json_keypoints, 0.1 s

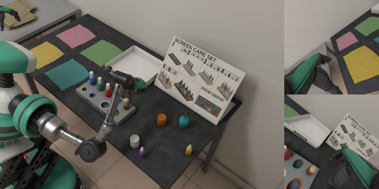R 475 -500 155, -3 4 -100, 99 -11 -3, 49, tips 15 15 124, 24 79 126, 7 79 125, -10 40 66, -21 39 59. L 469 382 215, 0 0 -100, -100 0 0, 96, tips 15 12 123, 21 -106 124, 4 -106 125, -13 -107 122, -28 -104 102. Base. Camera -216 -1005 1124, 55 37 -75, 56 -83 1
{"right": {"points": [478.8, -505.1, 274.5, 441.2, -496.0, 155.8, 509.6, -503.9, 153.6], "thumb": [15.2, 15.0, 124.3], "index": [23.8, 78.5, 125.6], "middle": [6.5, 79.0, 125.3], "ring": [-9.7, 40.3, 65.8], "little": [-21.3, 39.3, 59.4]}, "left": {"points": [468.3, 382.0, 334.6, 410.8, 382.1, 214.4, 526.8, 382.0, 214.8], "thumb": [15.1, 12.0, 123.1], "index": [21.1, -105.7, 124.2], "middle": [4.0, -106.2, 125.3], "ring": [-12.5, -106.9, 121.6], "little": [-28.1, -104.4, 102.2]}, "base": [0.0, 0.0, 0.000]}

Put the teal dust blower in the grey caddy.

{"right": {"points": [490.6, -547.7, 275.0, 453.1, -535.4, 156.0, 524.3, -552.0, 154.3], "thumb": [15.2, 12.3, 124.3], "index": [23.8, 81.1, 125.6], "middle": [6.6, 81.5, 125.4], "ring": [-9.8, 40.3, 65.9], "little": [-21.1, 39.3, 59.5]}, "left": {"points": [468.5, 382.0, 334.7, 410.9, 382.0, 214.5, 526.9, 382.0, 214.9]}}
